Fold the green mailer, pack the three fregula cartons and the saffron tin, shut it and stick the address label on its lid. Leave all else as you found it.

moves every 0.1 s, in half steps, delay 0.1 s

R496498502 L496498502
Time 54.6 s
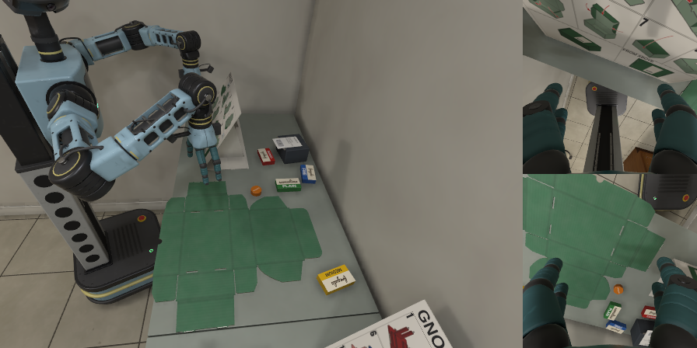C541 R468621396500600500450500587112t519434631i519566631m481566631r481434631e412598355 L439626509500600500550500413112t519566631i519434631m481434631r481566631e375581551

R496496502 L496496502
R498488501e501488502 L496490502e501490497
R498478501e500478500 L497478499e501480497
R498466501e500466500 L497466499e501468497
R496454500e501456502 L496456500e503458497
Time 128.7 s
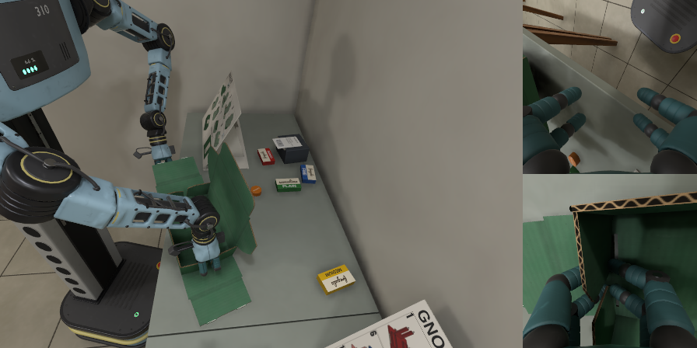C541 R475676350500600498458501591000t518489629i519504627m481507627r481491629e419576323 L424672433523585452460553575062t518538620i519461620m481462620r481538620e409570513

L466498545507500504500
L466498545507500504500i500501500
L469498541507500504500
L480500528
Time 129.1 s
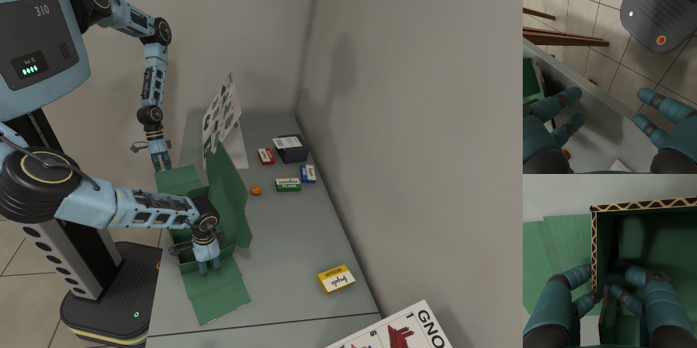C541 R475676350500600498458502591000t518489629i519505627m481507628r481492628e420576323 L419671441521587456459548577061t518538620i519461620m481462620r481538620e406566516

hold
L497500503
hold
hold
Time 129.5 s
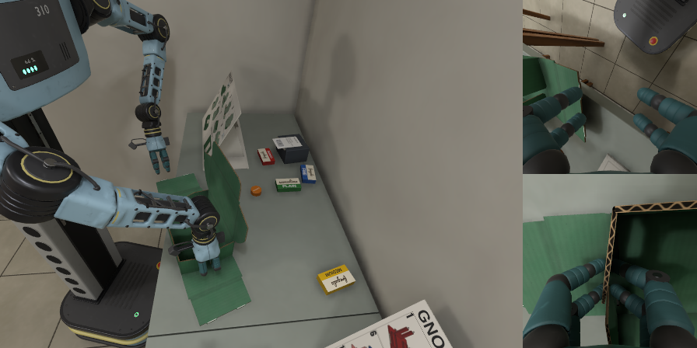C541 R475676350500600498458502591000t518489629i519505627m481507628r481492628e420576323 L417671444520588458458547578061t518538620i519462620m481462620r481538620e405565517

hold
L500502498
L506510499500496498500
L510520500500490498500
L512528499498486499500
L514530499497484497500
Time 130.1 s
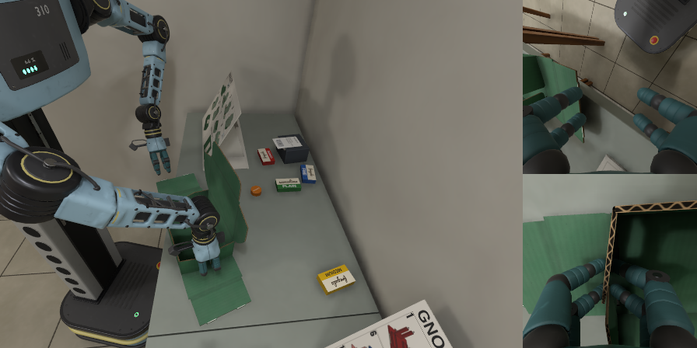C541 R475676350500600498458502591000t518489629i519505627m481507628r481492628e420576323 L418674444522588458456547576061t518538620i519462620m481462620r481538620e405568516

L514530499497484497500
L516530496498484499500
R494510501502498501500 L518524489498486499500
R496506501502496501500 L518518483500488500500e510522483
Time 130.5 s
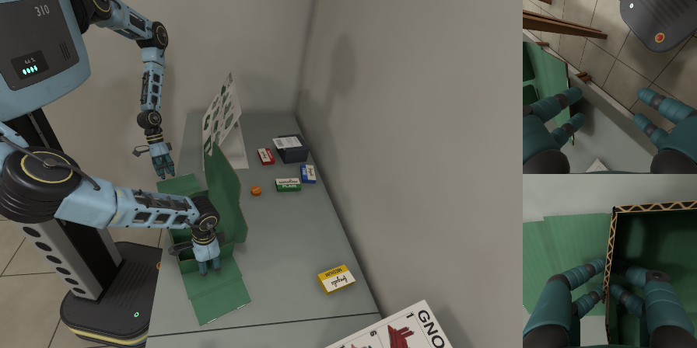C541 R474676350500600498458502591000t518489629i519505627m481507628r481492628e420576323 L421679443527587458450549571061t518538620i519462620m481462620r481538620e404572514

R498502500502494501500 L513508485500492500500
R498498500502494500500
R495498503e505494497 Li500495501
R492498508 Li500494501
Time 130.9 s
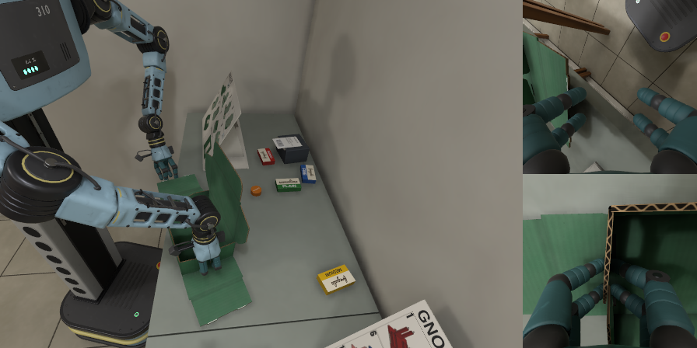C541 R475676350500600499455501590000t518490629i519505628m481507628r481492629e420576322 L423681442529587459447550568057t518538620i519465619m481462620r481538620e405574512

R487500514 L497500497
R488500517 Li500495501
R488500519 Li500495501
R488500517 L500500498
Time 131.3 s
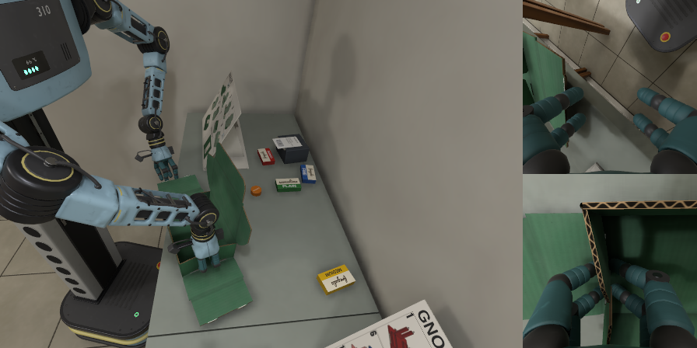C541 R473676353500600499455501589000t519490629i519505628m481507628r481492629e420575322 L423681441529587459447550568059t518538620i519463620m481462620r481538620e405574512

R491500513
R493502506t500504498
R495504503
R496508501 L498500499t500502505i500492506m500497505r500503505
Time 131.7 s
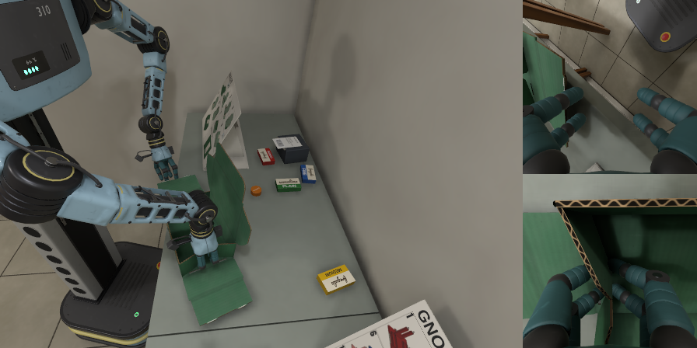C541 R472676354500600499455501589000t519489629i519505628m481507628r481492629e420575323 L423681441529587459447550568059t518538620i519463620m481462620r481538620e405574512

R496512501 L490502500500496500500i500491507
R496514501 L483502504500494498500t500503507i500488510m500496508r500505508
L477502506500494498500t500503506i500487509m500497506r500503506
L475502506500492498500t500505506i500487507m500495506r500505506
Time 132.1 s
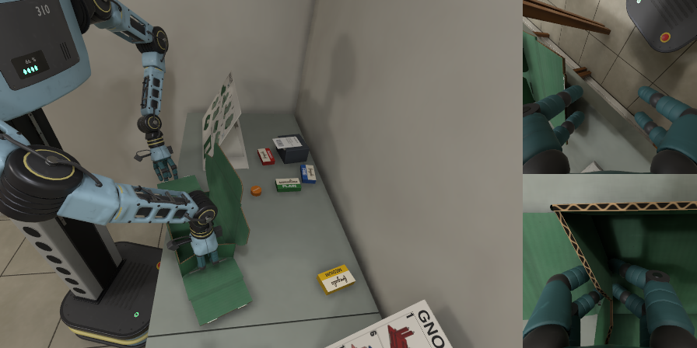C541 R472676354500600499455501589000t519489629i519505628m481507628r481492628e420575323 L421681442530586459446551567068t518541626i519457628m481458626r481542626e403574513

L473502507500492500500i500492504
L471504507500492500500t500505502i500497501m500495502r500505502
L473504507500494500500i500503499m500497501
L476504502500494500500t500505500i500502498m500495500r500505500
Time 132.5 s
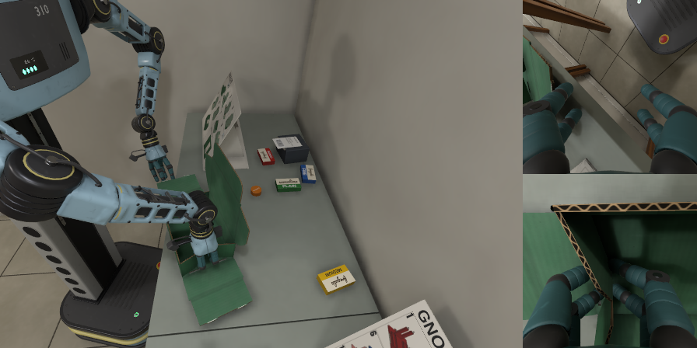C541 R472676354500600499455501589000t519490629i519505628m481508628r481492628e420575324 L416681444533586461443551564084t518547631i519447633m481453631r481547631e399575513

L479506499
L481508497500496500500t500505500i500497499m500495500r500505500
L481510497500496498500
L480510495498496499500t500505500i500495500m500495500r500505500
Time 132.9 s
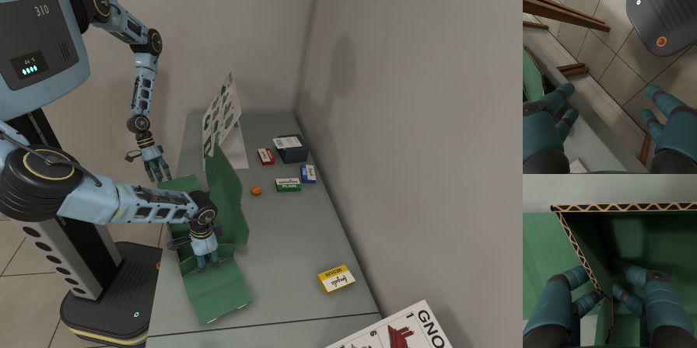C541 R472676354500600499455501589000t519490629i519505628m481508628r481492628e420575324 L413682444534586461441551563087t518552631i519448631m481449631r481551631e397576513

L480510495498496500500r500504500
L480510495500496500500t500505500i500495500m500494500r500506500
L481510497500496500500
L481510497500496500500t500505500i500495500m500494500r500506500
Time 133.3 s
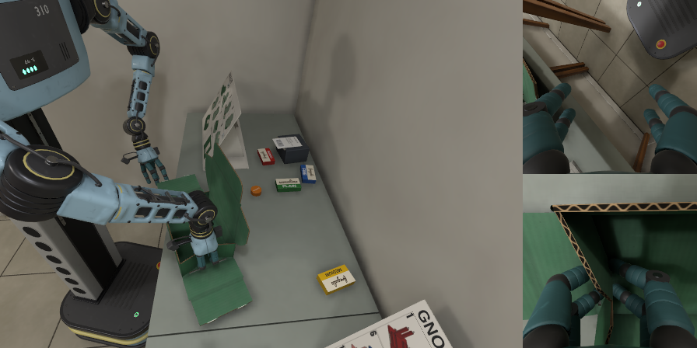C541 R472676354500600499455501589000t519490629i519505628m481508628r481492628e420576324 L409684443535585462440552561097t518557631i519443631m481444631r481556631e395578512

L480510495500496500500
L482510494500496500500t500505500i500495500m500495500r500505500
L482510494500496500500
L480510495500496500500t500505500i500495500m500495500r500505500
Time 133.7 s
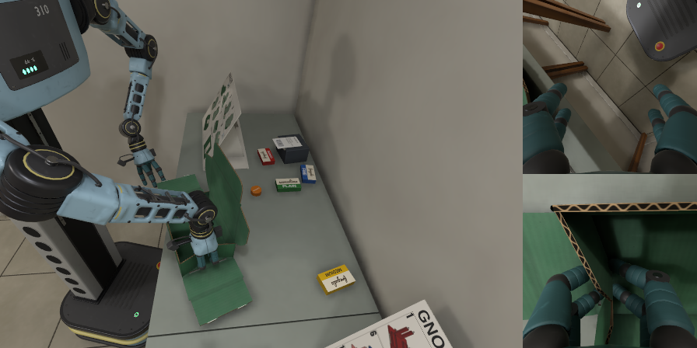C541 R472676354500600499455501589000t519490629i519505628m481508628r481492628e420576324 L406686442536585462439552559108t518562631i519438631m481438631r481562631e393580511

L480510495500494500500r500503500
L483510496
L489506497
hold
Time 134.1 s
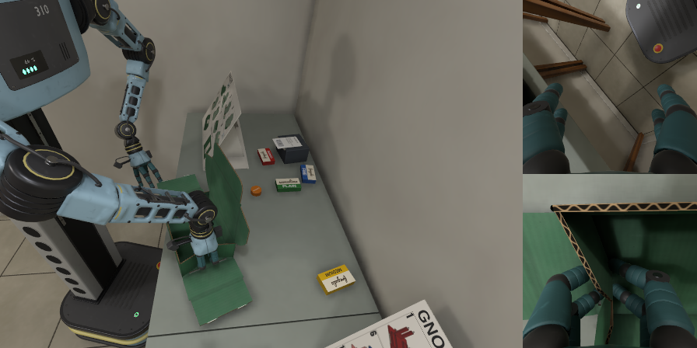C541 R472676354500600499455501589000t519490629i519505628m481508628r481492628e420576324 L403688442537585463437552557112t518566631i519434631m481434631r481566631e392582509

hold
hold
L514500474e512512489
L527498452t501499501i500501501m500502501r500498501e520520481
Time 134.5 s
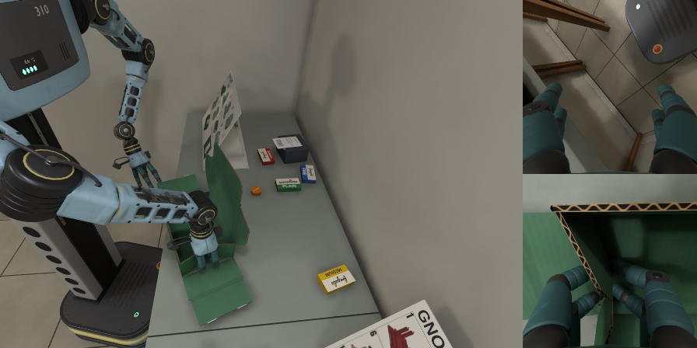C541 R472676354500600499455501589000t519490629i519505628m481508628r481492628e420576324 L402688441537585463437552557112t518566631i519434631m481433631r481566631e392583509

L537482441500504498500t501495502i500508503m500508503r500492503
L535462450498512499500t500495500i500505500m500505500r500495500
L533444467498522499500t500493502i500511503m500511503r500489503
L530434480495534497500t500484503i500525504m500526504r500475504
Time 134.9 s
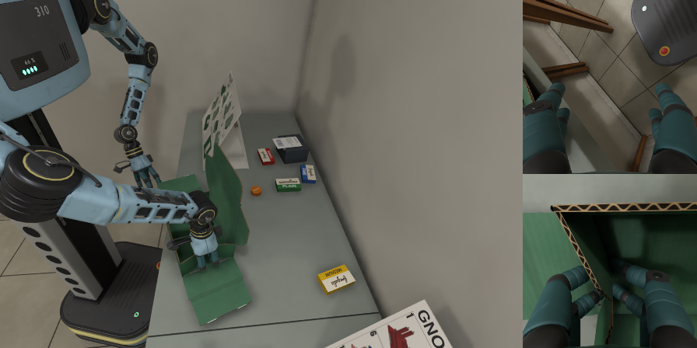C541 R472676354500600499455501589000t519490628i519505628m481508628r481492628e420576323 L408684432536585461440553559106t519562632i519439633m481439632r481560632e397583508

L530434487495540497500t500498499i500500499m500500499r500500499
L530436488495544497500t500494501i500510501m500510501r500490501
L536438487495542497500t500486500i500523498m500523498r500476498
L543440483495538497500t500477501i500535497m500535497r500464497
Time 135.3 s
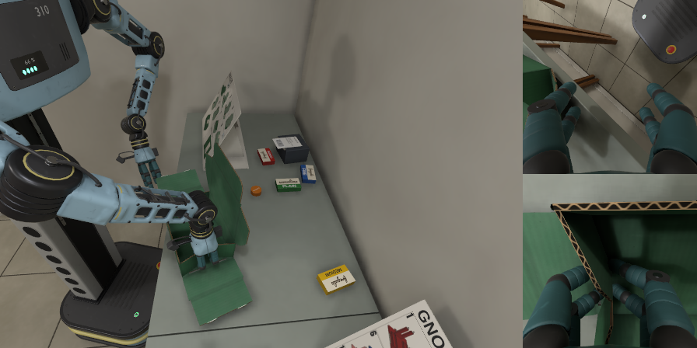C541 R472676354500600499455501589000t519490628i519505628m481508628r481492628e420576323 L413673430527583452456555571088t519554633i519450634m481451634r481550634e403574513

L552444479498530499500t500472498i500542492m500541492r500458492
L558448475498522499500t500475493i500533487m500530487r500468487
L564454474t500518497i500469498m500462497r500532498
L567458471500502500500t500524499i500461502m500447499r500540502e547478489
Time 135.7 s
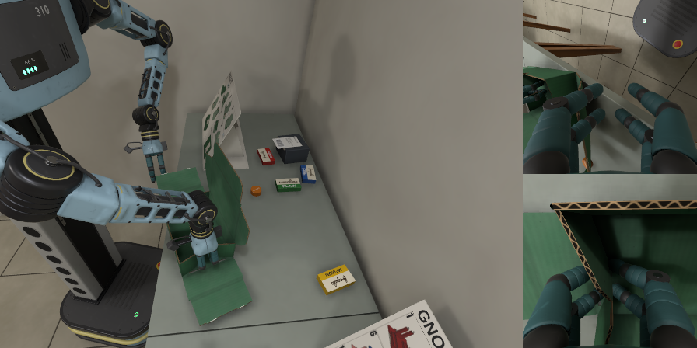C541 R472676354500600499455501589000t519490628i519505628m481508628r481492628e420576323 L422663426520582446469557576014t519523631i519493627m481494627r481508627e411568514

L568464465500492500500t500526500i500460503m500438497e545488483
L563468456500486500500t500508499i500483499m500459490r500517499e541500475
L555472445500484500500e536514471
L544476438500484500500t500499500m500499500
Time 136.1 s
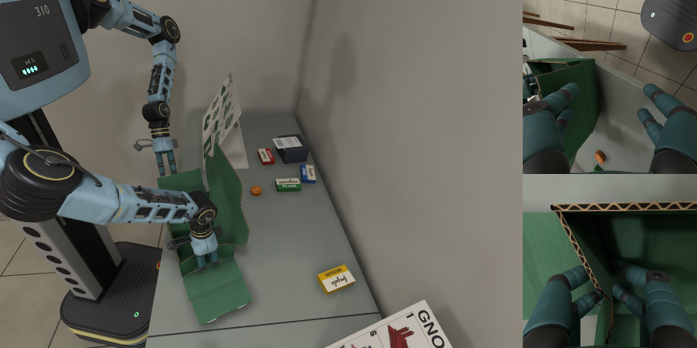C541 R472676354500600499455501589000t519490628i519505628m481508628r481492628e420575323 L433657420522582447466557575081t519549631i519452631m481434626r481548631e418567510

L534488438498490499500t500496500i500506500m500517506r500494500
L528500446493494498500t500491500i500514500m500528507r500486500
L523508453491498496500t500486500i500523499m500534505r500477499
L520512456490500494500t500487500i500518499m500527502r500482499
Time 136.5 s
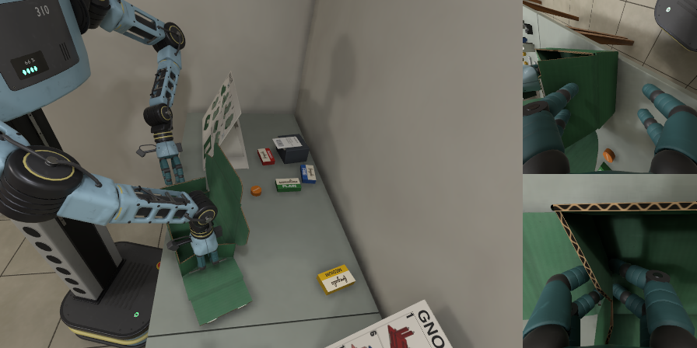C541 R472677354500600499455501589000t519490628i519505628m481508628r481492628e420576323 L440655410525581446462559571068t519544631i519459631m481449631r481541631e422572504

L521518458493500496500t500505500i500491500m500501500r500509500
L519524458495500497500t500506500i500488500m500494500r500512500
L519528460t500507499i500486499m500488498r500513499
L520532462502500501500t500499494i500497491m500495491r500502491
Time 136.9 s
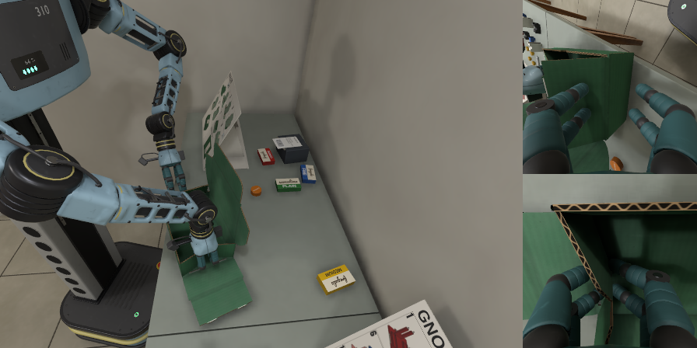C541 R472676354500600499455501589000t519490628i519505628m481508628r481492628e420576323 L443658403527578443463563568065t519542631i519461631m481463631r481540631e424577498

L518534465509500504500t500496491i500502491m500499491r500498491
L515534468514500507500t500496491i500503491m500502491r500497491
L509524479514502505500t500497500i500505500m500504500r500495500
L503514489t500491498i500514497m500514497r500486497
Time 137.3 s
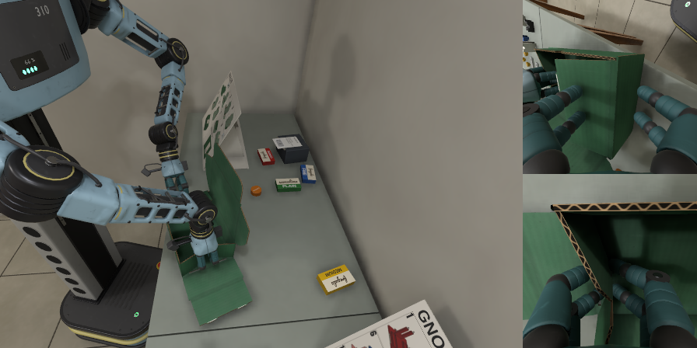C541 R472677354500600499455501589000t519490628i519505628m481508628r481492628e420576323 L446664397526581447462559571061t519538623i519461623m481462622r481539623e428580491

Lt500486496i500521494m500521494r500478494
Lt500489495i500517494m500517494r500483494
Lt500499499i500505498m500505498r500497498
Lt500511500i500483500m500485500r500515499
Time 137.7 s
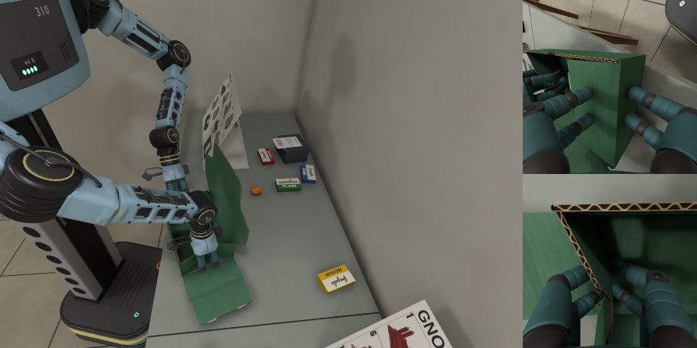C541 R472677354500600499455501589000t519490628i519505628m481508628r481492628e420576323 L446665396525582449462557573033t519526620i519478619m481476619r481525620e429580490

Li500479501m500481501r500518500
Li500479500m500480501
Rt500505499i500494497m500492497r500509496 Lt500499497i500497496m500490500r500499496
Rt500513494i500482489m500480489r500522488 L501508498510500506500t500497500i500507499m500507499r500492499
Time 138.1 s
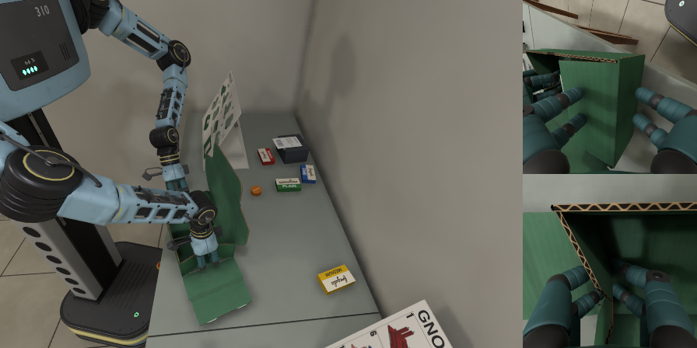C541 R472677354500600499455501589000t519490628i519505628m481508628r481492628e420576323 L446665396525582449462557573061t519537620i519460620m481461620r481540620e429580490

Rt500522487i500470477m500468476r500534475 L503518495522500513500t500489497i500519495m500520494r500481495
Rt500524485i500468474m500466473r500535472 L503524495533500517500t500483494i500527490m500531487r500474490
R495512503i500469475 L501526498538500520500t500482492i500528487m500531485r500474488
Rt500523486m500467474 L500526502540500519500t500492496i500515493m500517492r500487494e542486430
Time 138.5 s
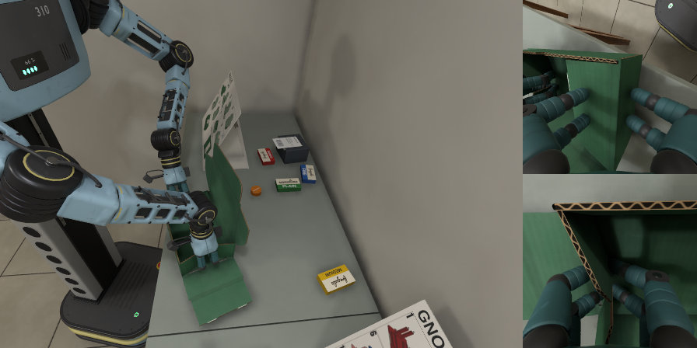C541 R473677354501600499455501589000t518491628i519504627m481506628r481493628e420576323 L447668396519590460459545579030t519524616i519478615m481477615r481522615e434579482

L500524502538500520500t500497497i500504496m500505496r500493495
L502522501538500520500t500502501i500497501m500497501r500500501
L505526503538500520500t500499498i500501504m500501504r500498504
L505528503537500518500t500498497r500498505
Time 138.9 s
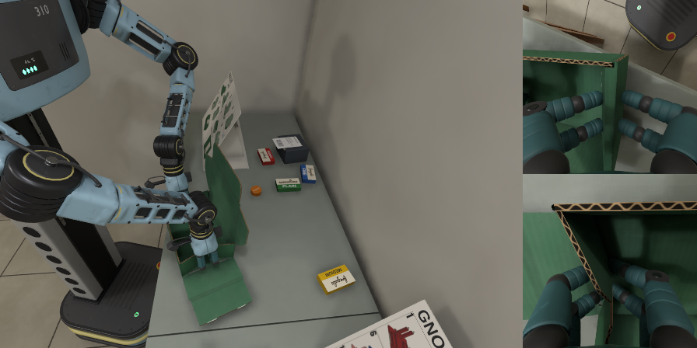C541 R473677354501600499455501589000t518491628i519504627m481506627r481493628e420576323 L446672397508598481454521587019t519520613i519485611m481484610r481517611e440577470

L505530503533502517500t500497496i500505503m500505503r500495503
L502532501523502511500t500499499i500502501m500502501r500497501
Rt500522487i500470476m500468475r500534474 L500534502t500499499i500502500m500502500r500496500
R499506502t500521488i500471478m500469477r500533476 L499532504505500503500t500501502i500498500m500498500r500499499
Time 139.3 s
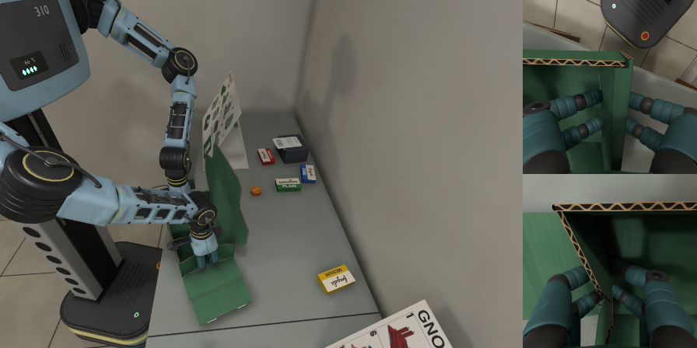C541 R473677354501600499455501589000t518491628i519504627m481506628r481493628e420576323 L447676398500600499454501589017t519519610i519486615m481485614r481518616e440579461

R502498500t500520489i500473480m500471479r500531478 Lt500499500i500502500m500502500r500495499
R506494492t500515493i500480487m500478486r500524485 L498516507i500502500m500502500r500495498
R509490485t500509496i500487493m500485492r500516492 Lt500497498i500507500m500507500r500491498
R512486481t500504499i500494498m500493497r500507497 L496510509t500497498i500507500m500507500r500490498
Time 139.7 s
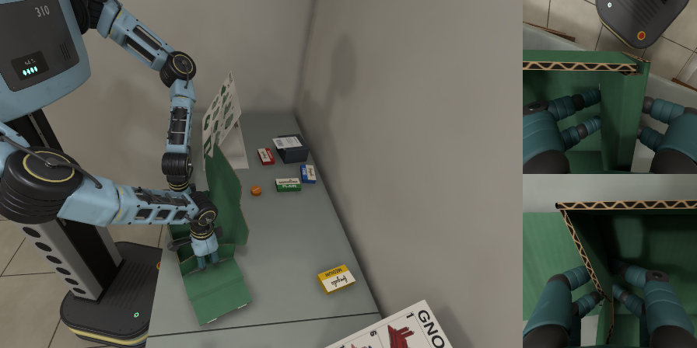C541 R473676353500600499455501589000t518491628i519504627m481507628r481493628e420575323 L447679398499600500454499589018t519519610i519484615m481484614r481518616e439580460

R513482476t500499500i500500499m500500499r500499500 Lt500494498i500505495m500505494r500492492
R511462479t500497500i500502500m500502500r500498500 L496510507t500493499i500504493m500504493r500492490
R507436486t500500499i500499499m500499499r500501499 L496510507t500497499i500509493m500509493r500488490
R502414493t500499500i500500499m500501500r500500499e508448449 Lt500498498i500511493m500511494r500488492
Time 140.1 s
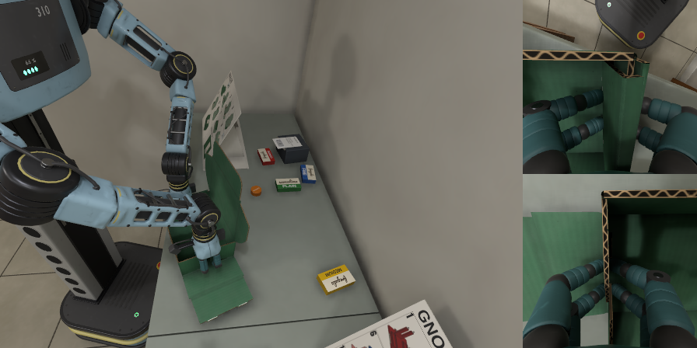C541 R475672350500600499455501589002t518488628i519506628m481509628r481491629e420572318 L446680399498600500454499589011t519514609i519487611m481487611r481514612e439580461

R501404494t500498500i500502500m500503500r500497499 L497504503t500496496i500514492m500514493r500485491
R499402494t501489502i500514502m500512501r500488501 Lt500492492i500517488m500517488r500480485
R499406494t501487503i500518503m500513502r500486502 L496502501t500487488i500521481m500521481r500475476
R499430496t501492502i500514503r500489502 Li500520482
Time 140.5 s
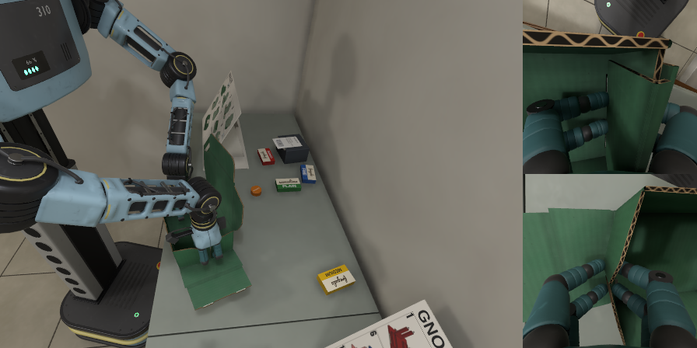C541 R476656349501600499455501589013t518483629i519512628m481514629r481486629e421562309 L446681399499600500454499589003t519513607i519494609m481492609r481511610e439580461

R500462498t500497501r500494502 Lm500521480r500477478
R498486500m500503501
L499500502i500519482r500477479
hold
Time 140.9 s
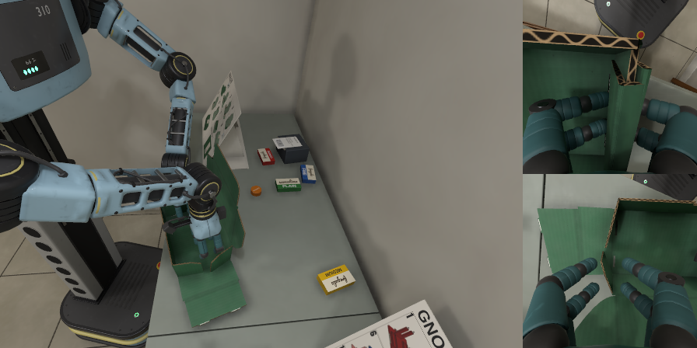C541 R476649348500600499455501589029t518477631i519523631m481522630r481477631e421560307 L446681399499600500454499589002t519513606i519494609m481492609r481510610e439580461

hold
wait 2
L497500505
hold
hold
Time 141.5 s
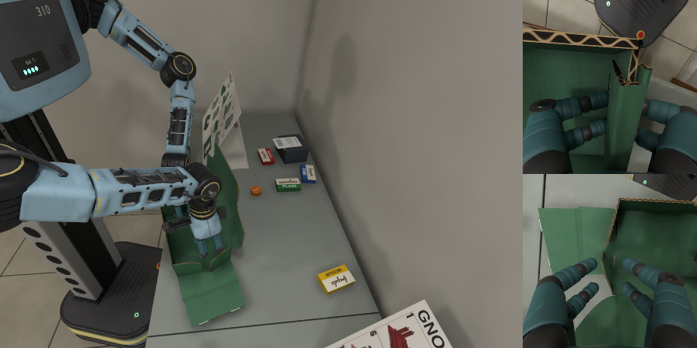C541 R476649348500600499455500589029t518477631i519523631m481523631r481477631e421560307 L446681400499600500454499589002t519513606i519494609m481492609r481510610e439580461

hold
R489498505500508500500 L506502515500514500500
R480498509500518500500 L515502529500530500500t500488489i500519483r500477480
R471498515500528500500 L525502543500538500500
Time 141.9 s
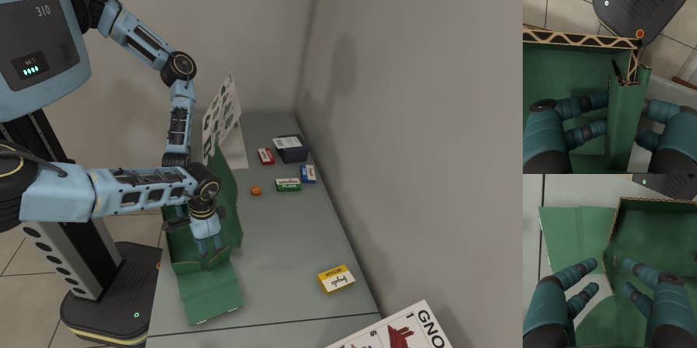C541 R475649349500600499459500591029t518477631i519523631m481523631r481477631e420560307 L447681402499600500461500592002t519513606i519494609m481492609r481510610e439580462

R464500521500534500500 L531502552500540500500
R457500525500540500500 L536502555500542502500e513478526
R451500528500544500500e496500491 L541502556500546502500e514476523
R450500533500544500500 L542502555500546500500
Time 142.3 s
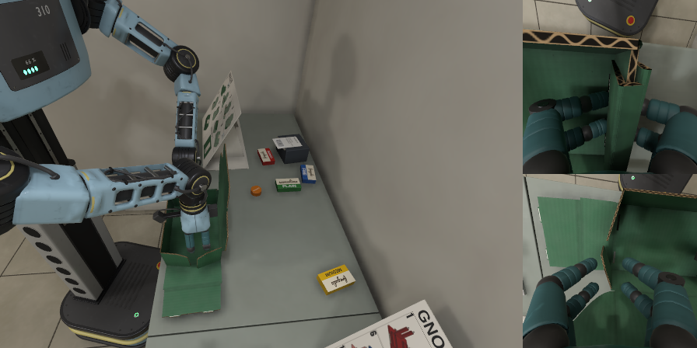C541 R468649353500600499481501598029t518477631i519523631m481523631r481477631e419561304 L453681410499600500485500599002t519513606i519494609m481492609r481510610e441576467

R451498535500542502500 L542502552500544500500
R455500534500540502500 L538502546500540500500
R460500530500534502500 L534502537500534502500
R471500524500526500500 L525502527500526502500
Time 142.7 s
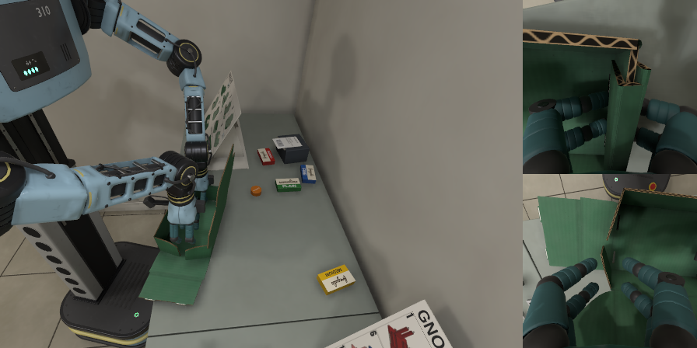C541 R460649358500600499505501600029t518477631i519523631m481523631r481477631e418561304 L460681418499600500510500600002t519513606i519494609m481492609r481510610e442573471

R480500517500516500500t500499500r500501500 L517504518500518500500t500488488i500518484
R487498505498502500500t500504499i500493498m500493498r500508498 L509508510500510500500
R491498496496492499500t500502500i500498500m500498500r500502500 L503516505
R491500490494484499500t500506499i500491498m500490498r500510497 L499522504
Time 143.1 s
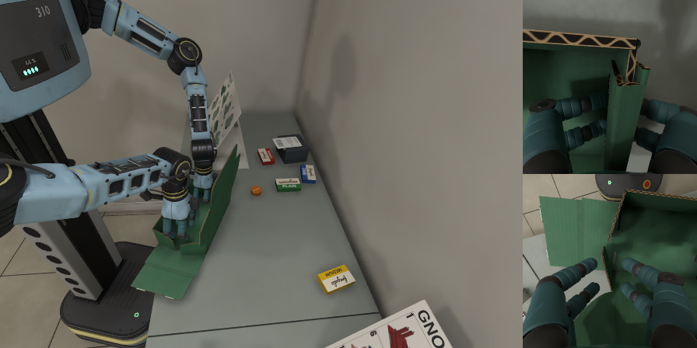C541 R457649360500600498510502599024t518479630i519520630m481520630r481481630e418562304 L462681420499600500517500598002t519513606i519494609m481492609r481510610e442573471

R493500487494482499500t500498501i500502501m500501501r500499501 L499526504t500490493i500519481m500520480r500478479
R497500486494482499500t500499501i500502501m500502501r500497501 L499526504t500493496i500516486m500517485r500481484
R497500486494482499500 Lt500495497i500511491m500513491r500486490
R497502488494482499500 Lt500498499i500504498m500504498r500495498
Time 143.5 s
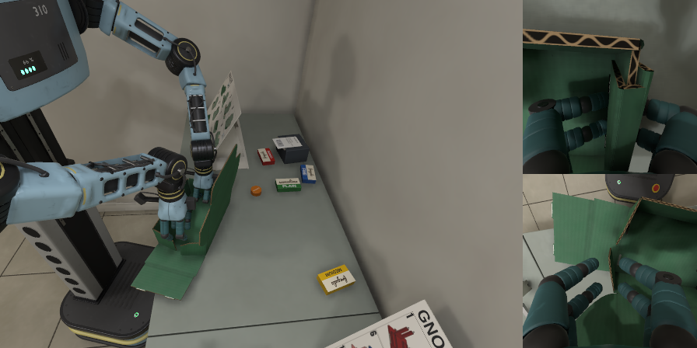C541 R456649357501600495499505600025t518479631i519520631m481520631r481480631e418561303 L462681420499600500517500599003t519513606i519494608m481492608r481511609e442573471

R495502489494482499500r500499500 Lt500501500i500498501m500498501r500501501
R495500489494482499500 Lt500502500i500498501m500497501r500502501
R497500488492482500500 Lt500501500m500499501r500501501
R497500488492482500500 Lt500502500i500497501m500497501r500502500
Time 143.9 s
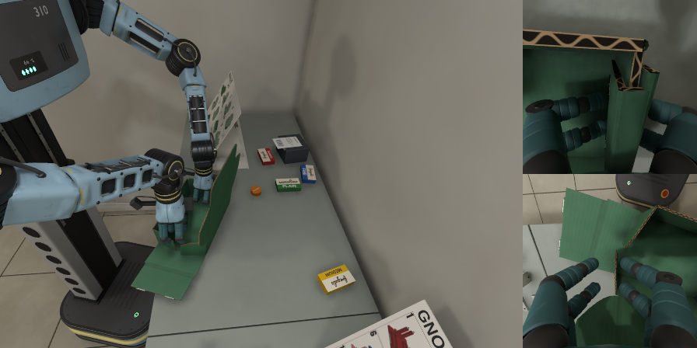C541 R455649355502600491488509599026t518479631i519521631m481521631r481479631e417560302 L462682420500600500517500598007t519515607i519493607m481491607r481513610e442574471

R497500488492482500500 Lt500505500i500491501m500491502r500507500
R497500488494482499500 Lt500507501i500486501m500488502r500508499
R499502488494480499500 L499512504t500507502i500483502m500485502r500508500
R501504487494480499500 L497474505t500502502i500484502m500485503r500505500
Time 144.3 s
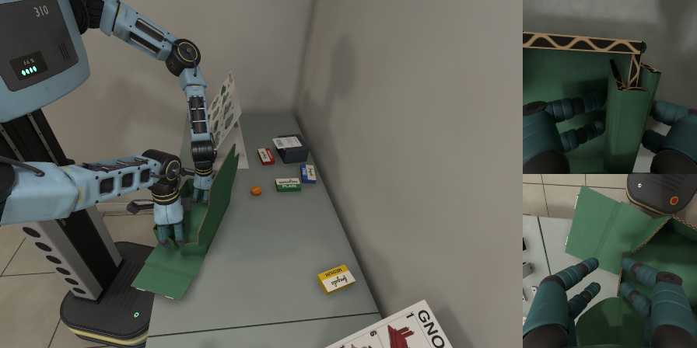C541 R454649352504599487477513596026t518479631i519521631m481521631r481479631e417559302 L462682420500600500517500598022t519522608i519484607m481484607r481520609e442574471

R501504487494482499500 L497432505i500486502m500486502e516456531
R501504487493482498500 L498396500i500495501m500494501
R499504488493482498500 L495388497i500501501m500502500
R499504488493482498500 L491414482i500502500m500503500
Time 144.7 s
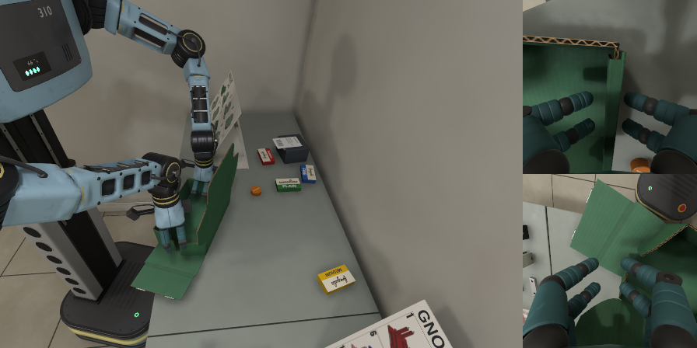C541 R455650350506598484466517593026t518479631i519521631m481521631r481479631e417559301 L463668420499600500518500598030t519522609i519475609m481475609r481522609e445565477

R503506489493482498500 L489448466i500503500
R509508487495482495500 L491482465
R513510486495482497500e505494505 L493506473
R513510486495482497500 L495520487
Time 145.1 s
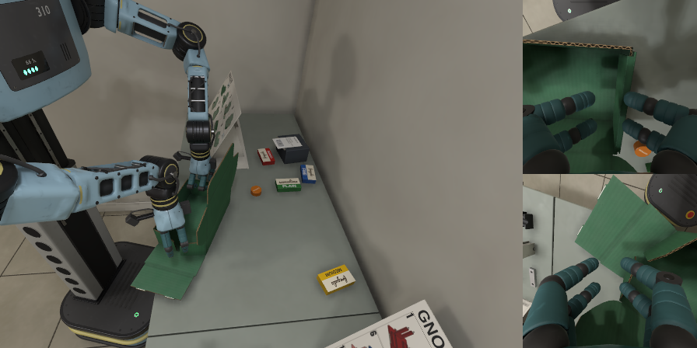C541 R457652348510598481457521588026t518479631i519521631m481521631r481479631e418558302 L461663415499600500518500598028t519522609i519478609m481478609r481522609e446563476

R514510488493482496500 L497526497
R514512488493482496500 L496524501
R516514488495480495500 L496526501
R521516487495480497500 L496524499t500502501
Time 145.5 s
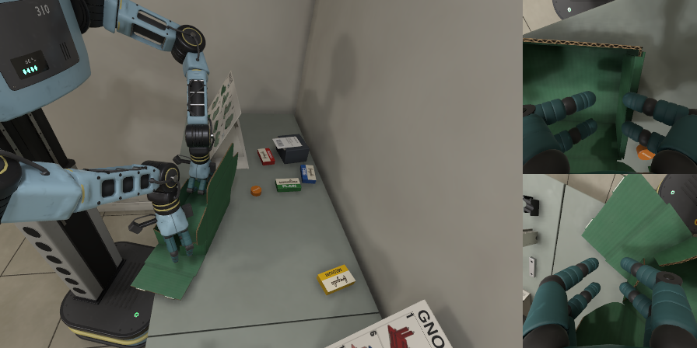C541 R459653346514597479447526581026t518479631i519521631m481521631r481479631e419558303 L461665415500600501517499598026t519520607i519478609m481478609r481521606e446565474

R522516488495482497500 Lt500503502r500502504
R522514488495482495500 L498506500t500503503r500503505
R522514488495482495500 L499490504
R522514488495482495500 L498472509r500504505
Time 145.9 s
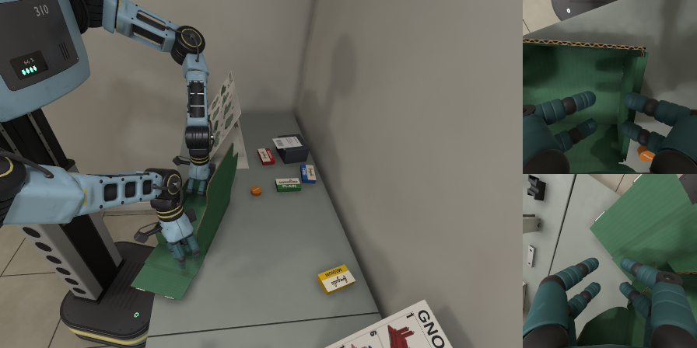C541 R463656343519596478439529574026t518479631i519521631m481521631r481479631e419559304 L461664414499600501518499598028t519522609i519478609m481478609r481521608e446565474

R520512489495482495500 L499454504t500505502i500497500m500497500r500506504e507470519
R518512489495482495500 L499444471t500502500r500504500
R518512487495482495500 L498442435t500503501i500496502m500496502r500503500
R519514487495482495500 L497444406
